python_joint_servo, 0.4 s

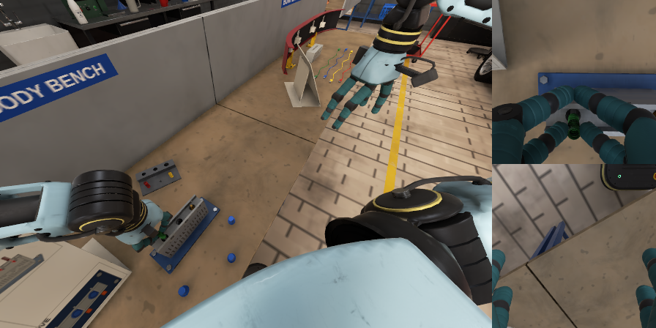R joints 34 121 -14 116 -57 98 105, 314 -420 328, 0 0 -100, 0 100 0, 112, tips 19 -66 131, 19 66 131, -19 66 131, -19 -66 131. L joints 112 40 -111 138 -93 80 36, 335 121 140, 18 11 -98, 51 -86 0, 0, tips 19 6 130, 19 -7 130, -19 -12 131, -19 12 131. Torso joints 695. Base. Camera 119 -35 568, 55 -27 -79, -45 -90 0
right.servo_j([0.593, 2.111, -0.252, 2.021, -0.989, 1.713, 1.835])
right.gripper.move(0.112)
right.move_thumb(0.019, -0.066, 0.131)
right.move_index(0.019, 0.066, 0.131)
right.move_middle(-0.019, 0.066, 0.131)
right.move_ring(-0.019, -0.066, 0.131)
left.servo_j([1.956, 0.703, -1.937, 2.407, -1.629, 1.405, 0.633])
left.gripper.move(0.000)
left.move_thumb(0.019, 0.006, 0.130)
left.move_index(0.019, -0.007, 0.130)
left.move_middle(-0.019, -0.012, 0.131)
left.move_ring(-0.019, 0.012, 0.131)
torso.move(0.695)
base.move(0.000, 0.000, 0.000)

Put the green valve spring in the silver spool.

left.servo_j([1.902, 0.685, -1.988, 2.406, -1.721, 1.373, 0.667])
left.move_thumb(0.019, 0.006, 0.129)
left.move_index(0.019, -0.005, 0.129)
left.move_middle(-0.019, -0.008, 0.129)
left.move_ring(-0.019, 0.009, 0.129)
